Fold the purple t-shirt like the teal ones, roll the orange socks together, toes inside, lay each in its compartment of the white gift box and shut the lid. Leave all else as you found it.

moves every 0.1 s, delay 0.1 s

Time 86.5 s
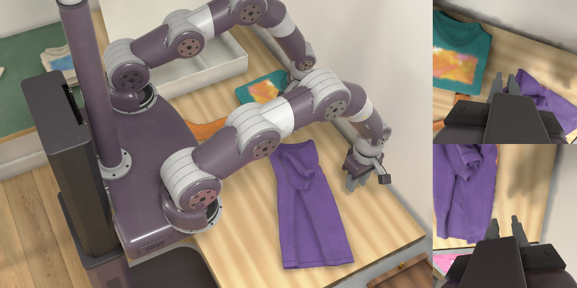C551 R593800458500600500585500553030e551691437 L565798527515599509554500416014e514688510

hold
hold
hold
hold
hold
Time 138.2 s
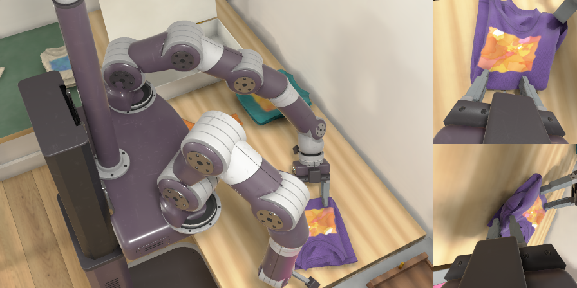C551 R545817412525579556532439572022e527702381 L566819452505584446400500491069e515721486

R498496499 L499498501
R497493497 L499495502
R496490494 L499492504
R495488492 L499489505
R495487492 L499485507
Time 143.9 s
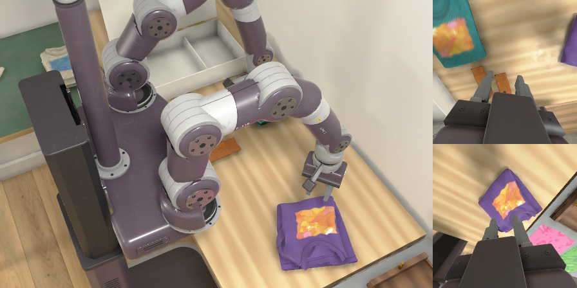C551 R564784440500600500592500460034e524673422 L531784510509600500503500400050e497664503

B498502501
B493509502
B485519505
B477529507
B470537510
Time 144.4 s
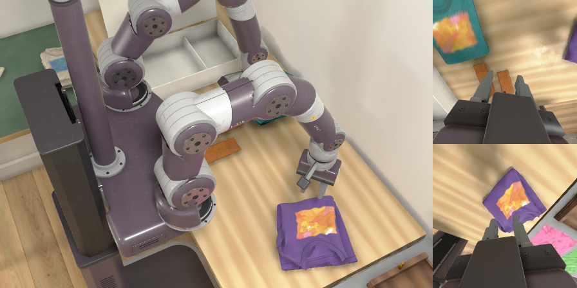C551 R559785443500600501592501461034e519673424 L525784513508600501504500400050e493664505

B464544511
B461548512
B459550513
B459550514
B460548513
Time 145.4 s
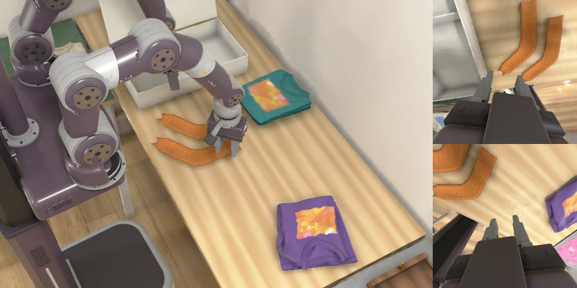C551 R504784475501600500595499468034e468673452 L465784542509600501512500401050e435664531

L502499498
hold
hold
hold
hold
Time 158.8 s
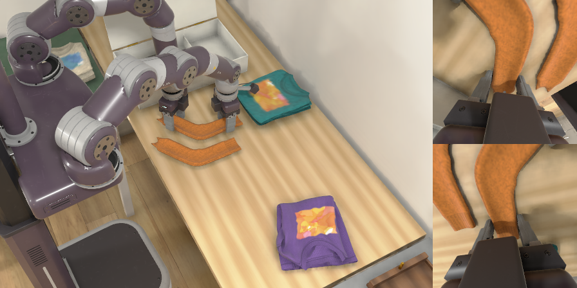C551 R506823534500600500459500591051e472722491 L465823534500600500451500413055e450697531

hold
hold
R499499499501500500493 L499499500500500500493
hold
R500498499500500500500
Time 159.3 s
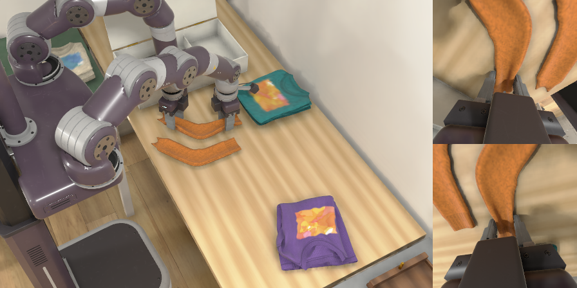C551 R505823534500600500459500591040e472722491 L465823534500600500451500413041e450697531

hold
R499499499500500500493 L500499499501500500494
hold
hold
hold
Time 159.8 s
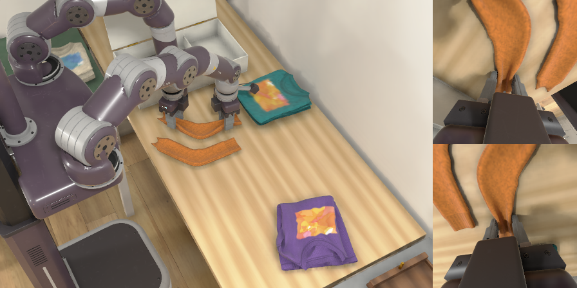C551 R505823534500600500459500591033e473722491 L465823534500600500451500413035e451697531

R500499499500500500494 L499499500500500500493
hold
hold
R499499500
R499498500500500500493 L499500499500500500494
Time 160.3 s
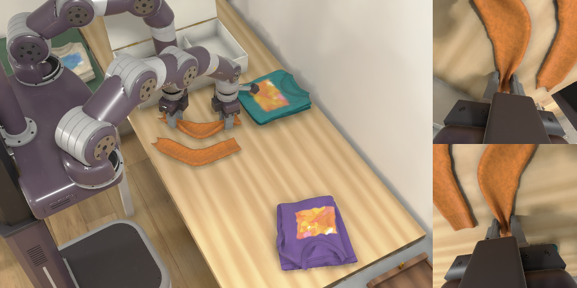C551 R506823534500600500459500591027e473722491 L465823534500600500451500413028e450697531

hold
R499499499 L500499499
hold
hold
L499499500
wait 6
R500499498 L498500500
hold
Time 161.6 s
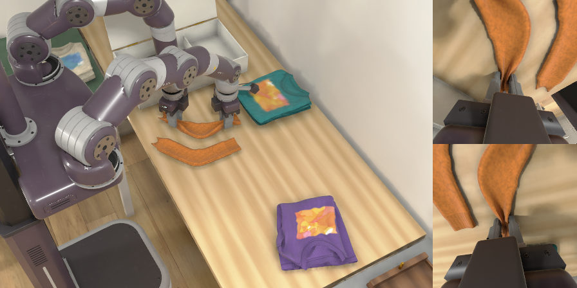C551 R505823534499600500459500591020e473722491 L465823534500600500451500413022e451697531

L499499499
hold
hold
R499496499 L499497499
R499494499 L499494499
R499490498 L499491498
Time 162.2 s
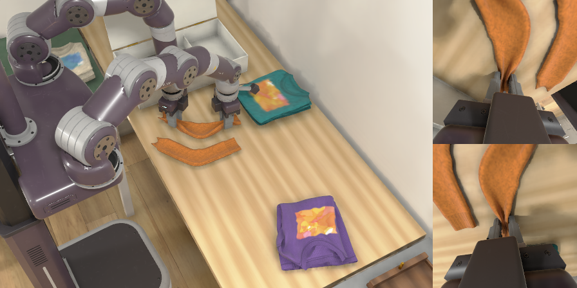C551 R506822534499600500459500591020e473722491 L465822534500600500451500413022e450697531

R498488497 L499488498
R499487497 L499487497
R499487497 L499487496
R499489495 L499489496
R499491495 L500491496
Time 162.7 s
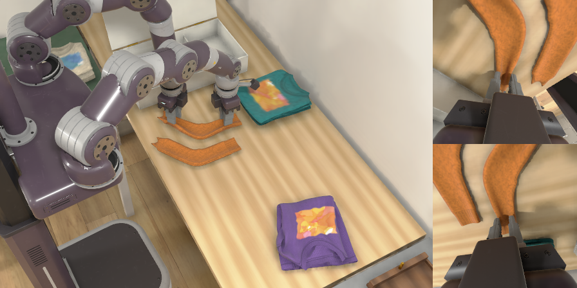C551 R505817533500600500459500591020e472716490 L465817533500600500451500413022e449692530

R499494495 L499495495
R499496493 L499497493
R498498490 L498498490
R498498488 L498498488
R498498486 L498498486
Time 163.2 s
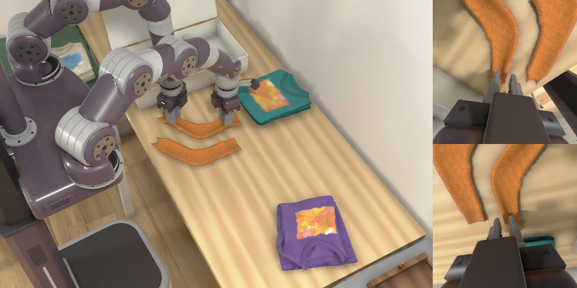C551 R505814530500600500459500591020e473711488 L465814530500600500451500413022e449689527

R498497485 L498498485
R497498484 L498499485
R498498485 L498499485
R498499486 L497499485
R498499487 L498499486
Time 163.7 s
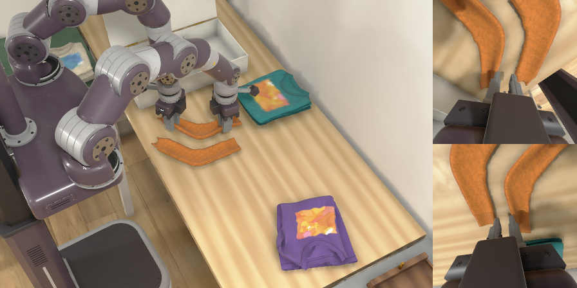C551 R505814521500600500459499591020e473706484 L464814522500600500451500413022e449688520

R497500487 L498500488
R497501487 L498500488
R498501488 L498502488
R498503487 L499503487
R498503487 L498504487
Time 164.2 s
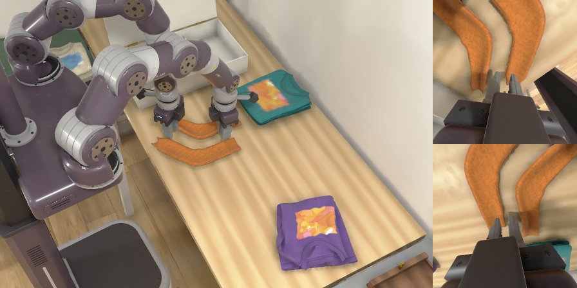C551 R504814515500600500459500591020e473704482 L463814516500600500451500413022e449689515

R498503488 L498504488
R498504490 L498504490
R499504492 L498503491
R499502494 L498502494
R498501495 L498501496
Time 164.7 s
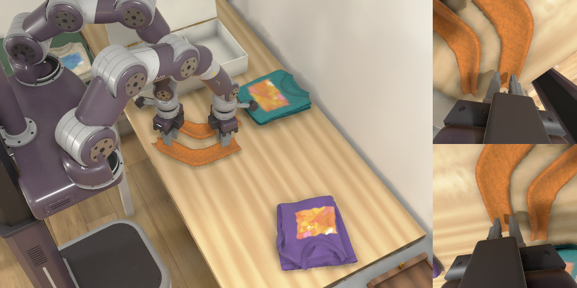C551 R503817510500600500459500591020e474704480 L463817510500600500451500413022e450691511

hold
L499500499
hold
hold
R500498502500500500503 L500498502500500499503
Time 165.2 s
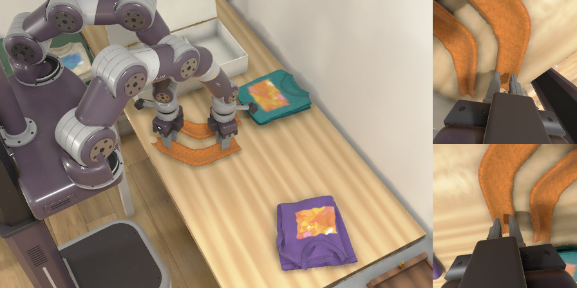C551 R503817509500600500459500591020e474704479 L463817509500600500451500413022e450692510

R500497505500500500508 L500497505500500499508
R500496510 L500496510
R500495514500500499507 L501495514500500500506
R501494517 L501494517
R501493519500500500505 L501494518500500500506
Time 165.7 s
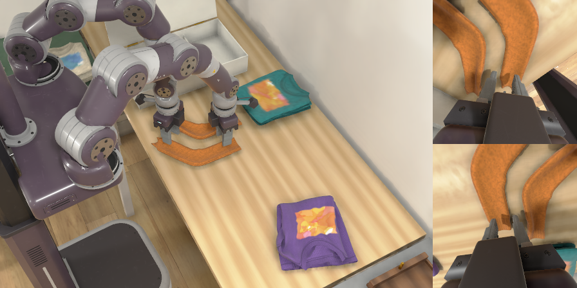C551 R504816513500600500459500591035e474704481 L463816514500600500451500413036e450690513

R501493520 L502494519
R501495520 L502494520
R501495519 L502495519
R501497518 L502497517
R501500517 L501500516
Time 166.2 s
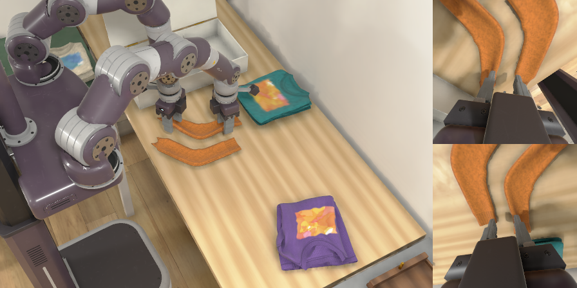C551 R505813525500600500459500591040e473708486 L465813525500600500451500413042e449688523

R501503516500500500503 L500503516500500500503
R501505515 L501505516
R501507515 L501508515
R500509512 L500509512
R500509508 L500508508
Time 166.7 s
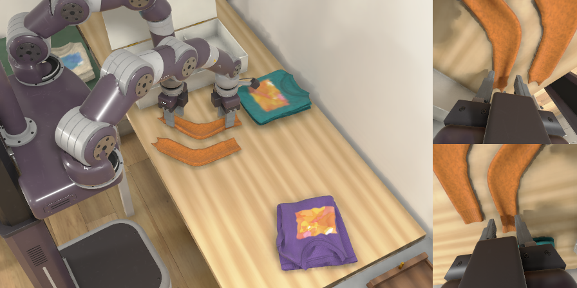C551 R505816532499600499459500591043e473714490 L466816532500600499451500413045e449691529

R500509503 L499508504
R500508500 L499509500
R499508499 L499509499
R499508499 L499508499
R499506500 L499506499
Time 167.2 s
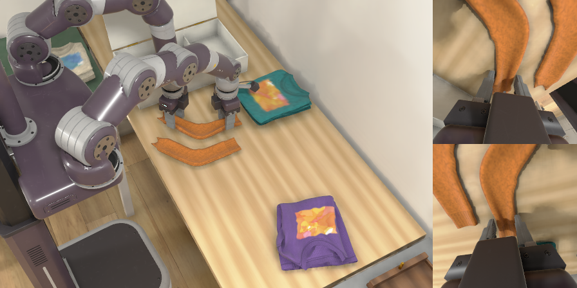C551 R505821534499600499459500591043e473720491 L466821534500600500451500413045e450696531

R500504500 L500504499
R499502499501500500497 L500502500
R499500499501500500509
hold
hold
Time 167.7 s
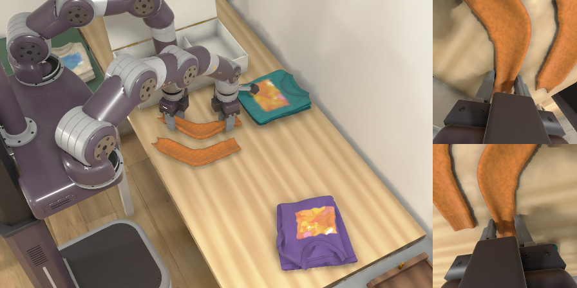C551 R506823534500600500459499591042e473722491 L466823534500600500451500413045e450698531

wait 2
R499499499500500499496 L499499499500500500494
hold
R499499499500500500500
hold
R500499500500500500495 L500499500500500500495
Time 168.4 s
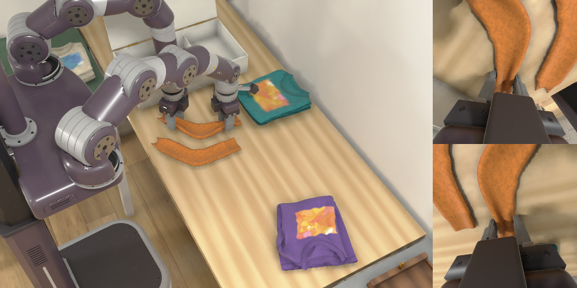C551 R505823534500600500459500591038e473722491 L465823534500600500451500413039e450698531

hold
hold
hold
R499499499500500500495 L499499499500500500495
hold
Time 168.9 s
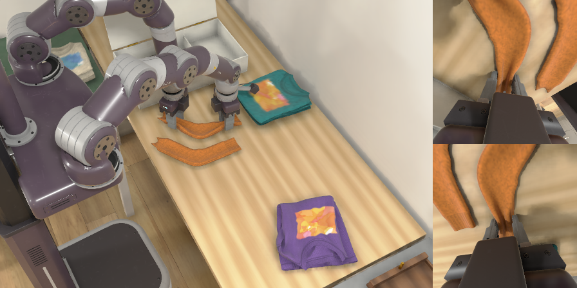C551 R506823534500600500459500591033e473722491 L466823534500600500451500413034e450698531

R499500499
hold
R499499499500500500496 L500500499501500500495
hold
L499499500500500500500
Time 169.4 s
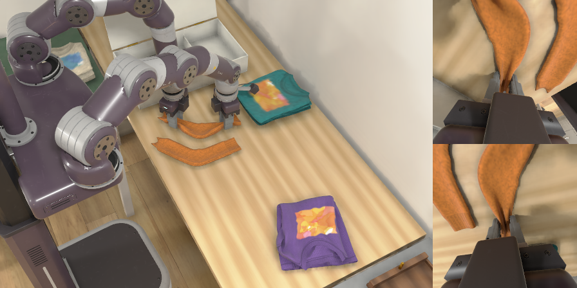C551 R505823534500600500459500591024e473722491 L466823534500600500451500413024e450698531

L499499500
hold
hold
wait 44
R500499499500500500495 L499499499500500500495
hold
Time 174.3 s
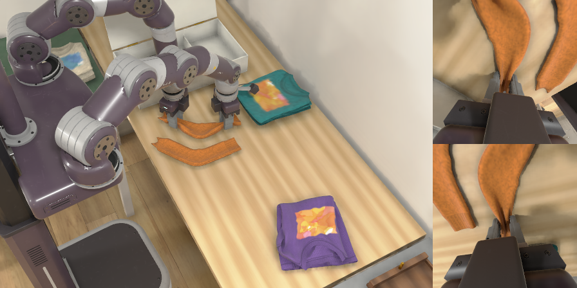C551 R505823534500600500459500591024e473722491 L466823534500600500451500413024e450698531

R499500499
hold
R499499500500500500495 L499499500500500500495
hold
hold
